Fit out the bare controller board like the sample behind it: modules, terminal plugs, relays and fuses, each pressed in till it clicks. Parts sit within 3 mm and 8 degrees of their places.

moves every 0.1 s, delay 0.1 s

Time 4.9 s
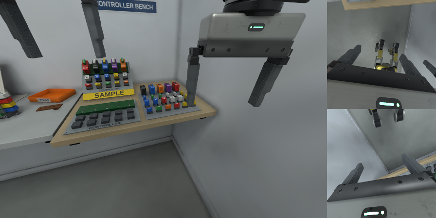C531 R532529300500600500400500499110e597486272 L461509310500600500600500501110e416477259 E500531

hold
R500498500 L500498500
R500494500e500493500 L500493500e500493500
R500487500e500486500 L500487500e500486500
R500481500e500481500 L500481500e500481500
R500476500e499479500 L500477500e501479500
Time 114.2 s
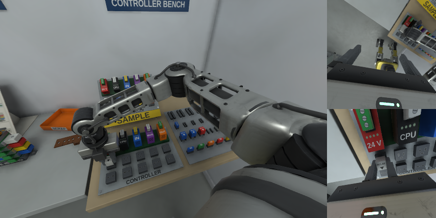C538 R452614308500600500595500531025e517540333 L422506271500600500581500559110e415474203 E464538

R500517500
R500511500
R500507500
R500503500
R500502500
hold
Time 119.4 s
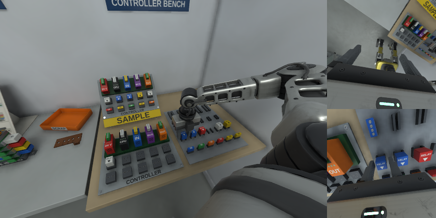C538 R528616341500600500595500531025e594537324 L422505271500600500581500559110e416474203 E464538

hold
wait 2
R500493500
R500485500
R497477499
R493471497
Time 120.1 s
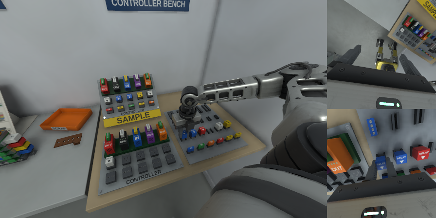C538 R528611341500600500595500531025e595536323 L422505271500600500581500559110e416474203 E464538

R481468492
R469469486
R459478482e466488522
R454488480e459488524
R453495479e455490522
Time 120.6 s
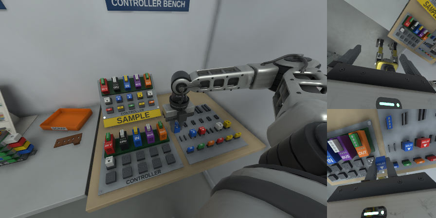C538 R513597334501600500595499531025e582531331 L422505271500600500581500559110e416474203 E464538

R453499478
R452500478
R452500478
R452502479
R453505479
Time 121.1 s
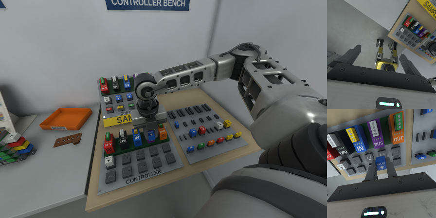C538 R487596322501600500595499531025e553529339 L422505270500600500581500559110e416474203 E464538

R456511480
R461518482
R472523487
R484525493
R493521497
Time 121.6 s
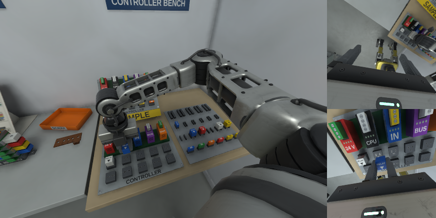C538 R468604313501600500595499531025e533534338 L422505271500600500581500559110e416474203 E464538

R497514499
R499507500e497500499
R500503500
hold
hold
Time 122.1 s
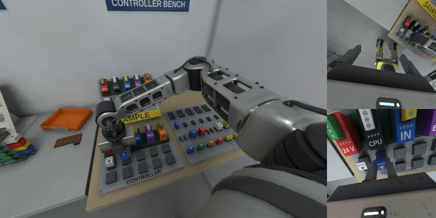C538 R466611312500600500595500531025e531537337 L422506271500600500581500559110e416474203 E464538

hold
R501502501
R501504501
R501508500
R500511500
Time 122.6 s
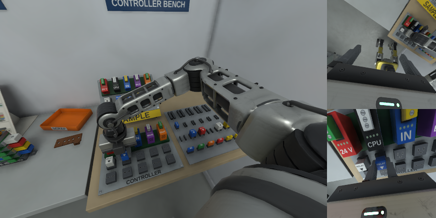C538 R466612312500600500595500531025e531538337 L422506271500600500581500559110e416474203 E464538

R500514501
R500516501
R501516501
R501511501
R501506501
R501502501500500500500
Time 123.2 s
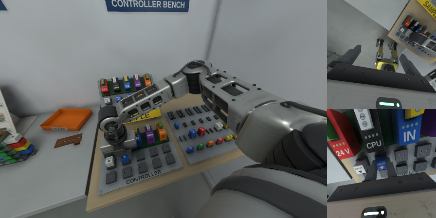C538 R466615313500600500595500531025e531539338 L422506271500600500581500559110e415475203 E464538

R500501501
hold
hold
hold
R500501501500500500515
hold
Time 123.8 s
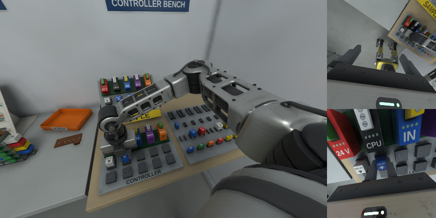C538 R466615313500600500595500531027e531539337 L422506271500600500581500559110e416474203 E464538

hold
hold
hold
hold
R500493500
R501484500
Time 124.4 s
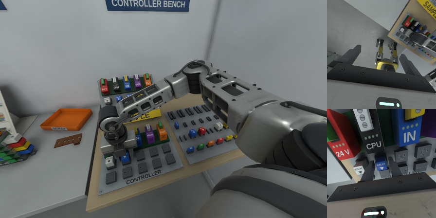C538 R466614313500600500595500531040e531539337 L422506271500600500581500559110e416474203 E464538

R504474501
R509470503
R524475510
R540483518
R549492522
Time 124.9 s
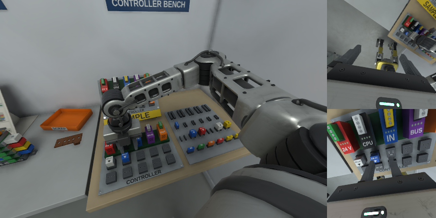C538 R477601317500600500595500531040e544532339 L422506271500600500581500559110e416474203 E464538

R551498522e556495497
R551500521
R550500521
R550500522
R551500522
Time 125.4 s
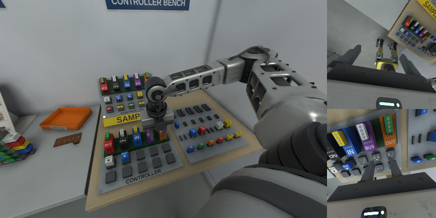C538 R504599329499600500595500531040e575531334 L422504270500600500581500559110e416474203 E464538

R551500522e549503476
R550501522
R549503522
R547505520
R539506517
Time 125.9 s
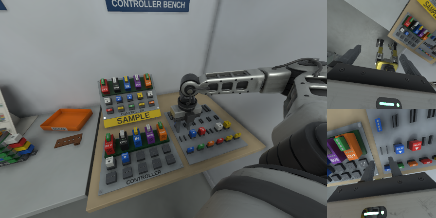C538 R531602341500600500595500531040e599535319 L422506271500600500581500559110e416475203 E464538

R531508513
R519510509
R510511504
hold
R501502501
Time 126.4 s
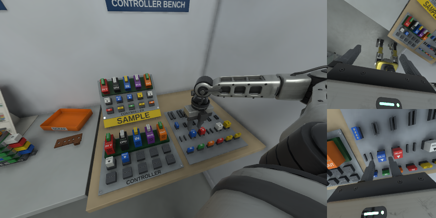C538 R541606345500600500595500531040e604536314 L422506271500600500581500559110e416474203 E464538

hold
hold
R499512500
R499523500
R500524500
R500518500
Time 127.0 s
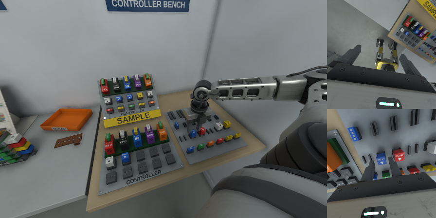C538 R540613345500600500595500531040e603537316 L422506271500600500581500559110e416474203 E464538

R500510500
hold
hold
R500499500500500500460
hold
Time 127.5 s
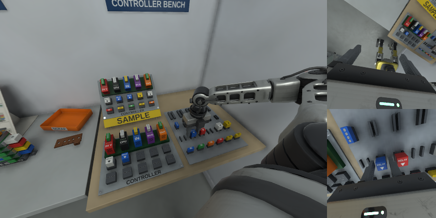C538 R540616345500600500595500531040e602537317 L422506271500600500581500559110e416474203 E464538

hold
hold
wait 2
R500494500
R499487499
R491484495
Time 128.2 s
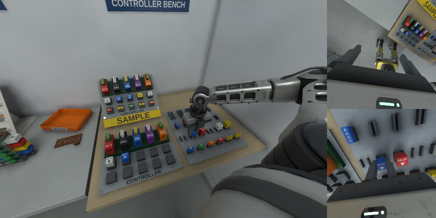C538 R540614345500600500595500531025e603537316 L422506271500600500581500559110e416474203 E464538

R481484491
R468488486
R459493482e473495524 Le500501500
R455497480e466494527
R455499480e464494526
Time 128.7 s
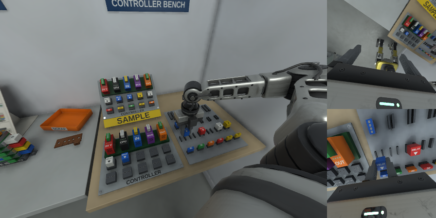C538 R525608338500600500595500531025e592535326 L422506270500600500581500559110e416475203 E464538

R455500479
R455500479
R455500479
R456500479
R457501480
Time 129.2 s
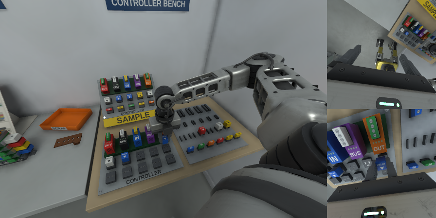C538 R501607327501600500595499531025e567534337 L422505271500600500581500559110e416474203 E464538

R458502481
R464503484e461501505
R472503487e468500502
R482504492
R489505495
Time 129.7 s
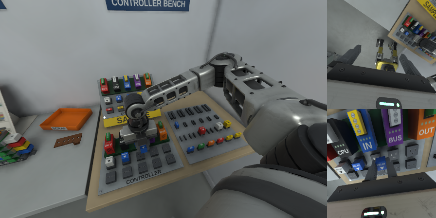C538 R482609318500600500595500531025e547535339 L422505271500600500581500559110e416474203 E464538

R495504498
R499502499
hold
hold
hold
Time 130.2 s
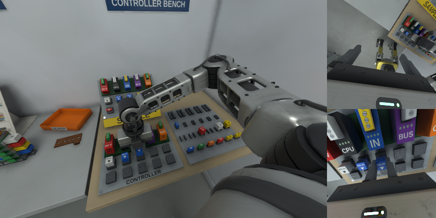C538 R480611317500600500595500531025e546536339 L422506271500600500581500559110e416474203 E464538

R500502501
R500505501
R500509501
R500511500
R500514500
R500517500
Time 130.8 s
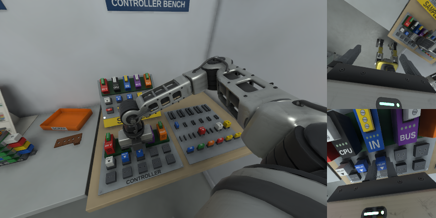C538 R480613317500600500595500531025e545538340 L422506271500600500581500559110e415474203 E464538

R500516500
R500511500
R500507501
R500502500
R500501500
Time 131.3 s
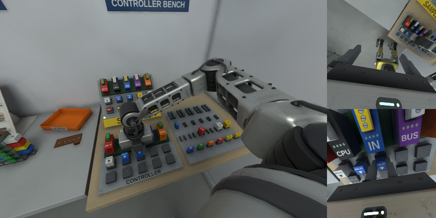C538 R480615317500600500595500531025e545538339 L422506270500600500581500559110e416474203 E464538

hold
hold
hold
R500501500500500500515
hold
hold
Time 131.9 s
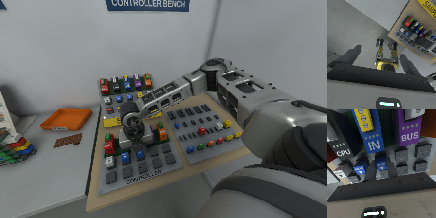C538 R480615317500600500595500531040e545538339 L422505271500600500581500559110e416474203 E464538

hold
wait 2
R500493501
R501484501
R503474501
R509470503
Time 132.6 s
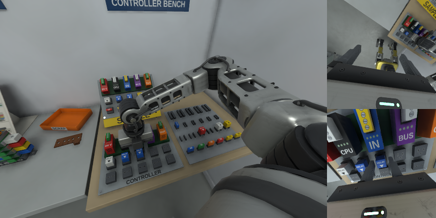C538 R481608318500600500595500531040e547535339 L422506271500600500581500559110e416474203 E464538

R525475510e533485499
R541483516e548489495
R550492519e556496490
R552498520e558502485 Le500499500
R552500520e556503481
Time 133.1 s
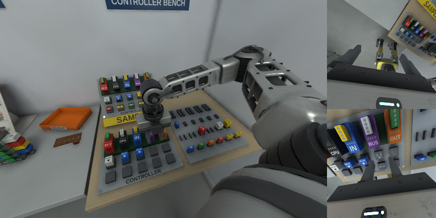C538 R502600326500600500595500531040e572531335 L422505270500600500581500559110e416474203 E464538

R551500520
R551501520
R551501521
R552500521500500500500
R552500520
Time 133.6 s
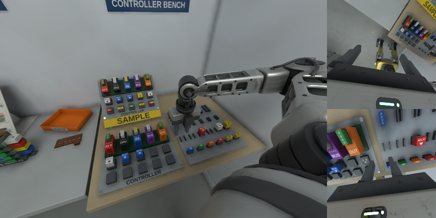C538 R530601337499600500595501531040e599535320 L422506271500600500581500559110e415475202 E464538

R551500520e532509466
R551500520e526509466
R551500520e522508468
R551500521e517506473
R552501521e513505477
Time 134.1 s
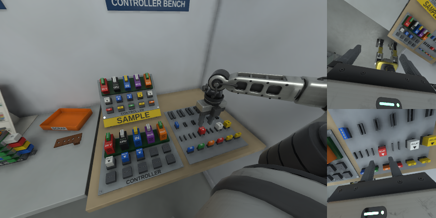C538 R557600348499600500595501531040e613538302 L422505271500600500581500559110e416474203 E464538

R551501520e510505480
R550502519
R547503519
R540506516
R531509512
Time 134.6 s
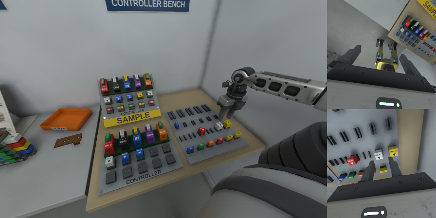C538 R583602358499600500595501531040e617540295 L422506271500600500581500559110e416474203 E464538

R519511508
R510510504
R504506501
R501502501
hold
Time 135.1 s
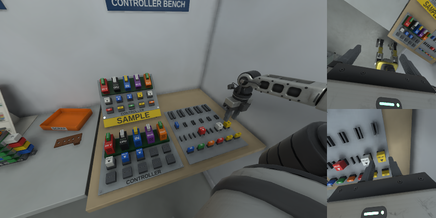C538 R589606361500600500595500531040e617539295 L422506271500600500581500559110e416474203 E464538

hold
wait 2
R499512499
R499523499e498502504
R500524500e498503504
R500517500
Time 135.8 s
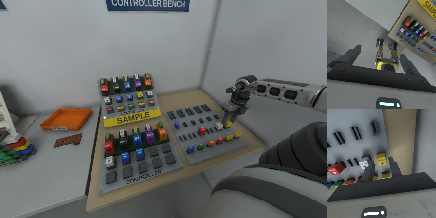C538 R589613360500600500595500531040e616540296 L422505270500600500581500559110e416474203 E464538

R500509500
hold
hold
R500500500500500500460
hold
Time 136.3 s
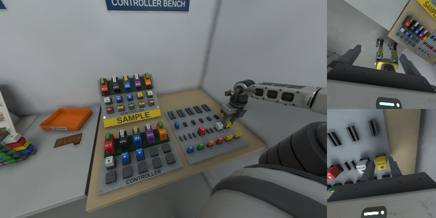C538 R589615360500600500595500531031e616540297 L422505271500600500581500559110e416474203 E464538

hold
hold
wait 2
R500493500e500494500 Le498495498
R499484500
R497474499
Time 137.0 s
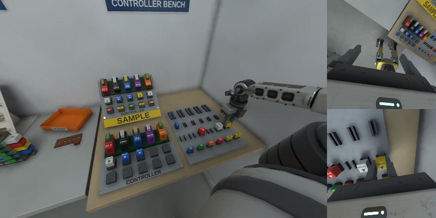C538 R588614360500600500595500531025e616540296 L422507270500600500581500559110e415475202 E464538

R493470497
R478472491
R461480484
R451489480
R448496479e494501512
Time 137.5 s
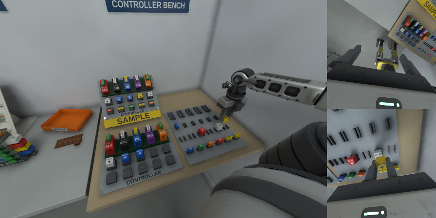C538 R574602354500600500595500531025e616539296 L422507270500600500581500559110e415475202 E464538

R448500479
R448500479
R448501478
R447500479
R447500479
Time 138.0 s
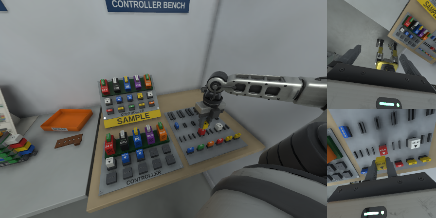C538 R545602343500600500595500531025e608537309 L422507271500600500581500559110e415475202 E464538

R448500479
R448500478
R448500479e459491535 Le500500499
R448500479
R448501480
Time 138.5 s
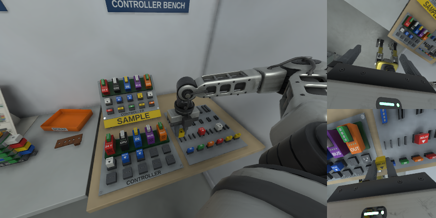C538 R517602331500600500595500531025e588533328 L422507270500600500581500559110e415475202 E464538

R450505479
R454510481
R463515485
R474519490e467506508
R487518495e481504504
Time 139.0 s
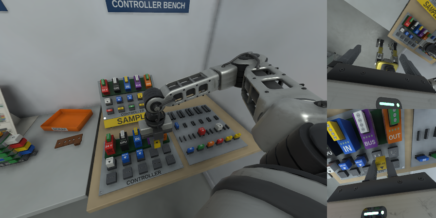C538 R495608322500600500595500531025e563534338 L422507271500600500581500559110e416475202 E464538

R495513498
R499507499
R500504500
hold
hold
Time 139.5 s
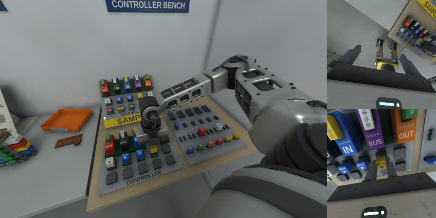C538 R494612321500600500595500531025e561536338 L422507271500600500581500559110e415475202 E464538

hold
R501502501
R501504501
R500508500
R500511500
R500514500
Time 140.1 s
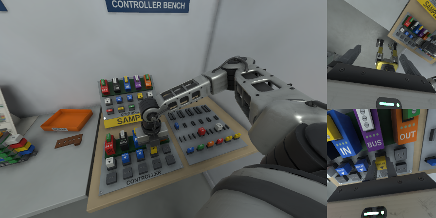C538 R494614322500600500595500531025e561537339 L422507271500600500581500559110e415475203 E464538

R500517500
R500516500
R500511500
R500507500
R500503500
R500502500
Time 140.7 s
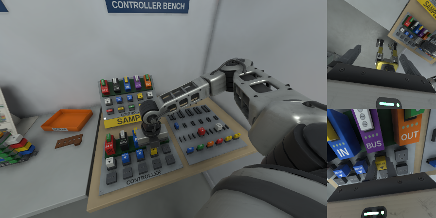C538 R494616322500600500595500531025e560538339 L422507270500600500581500559110e415475203 E464538

hold
hold
hold
R500500500
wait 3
R500500500500500500515
hold
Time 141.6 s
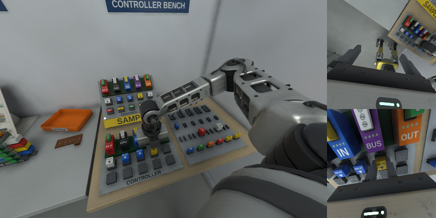C538 R494616321500600500595500531025e561538338 L422507270500600500581500559110e415475202 E464538

hold
hold
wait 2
R500494500
R501486500
R504477502
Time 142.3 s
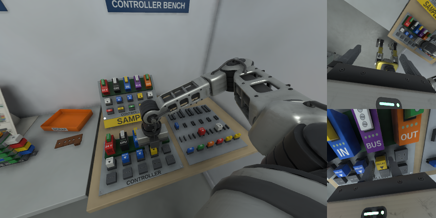C538 R494614321500600500595500531040e561537338 L422507271500600500581500559110e415475202 E464538

R509472504
R524477510
R540486517
R548493520
R549497520
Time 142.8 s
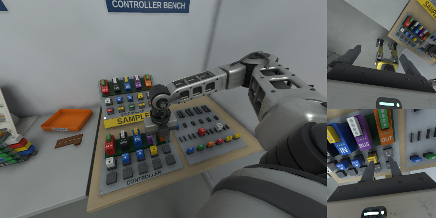C538 R507603327500600500595500531040e580534332 L422507271500600500581500559110e415475202 E464538

R548500520
R548501521
R549501521
R549500520
R549500520
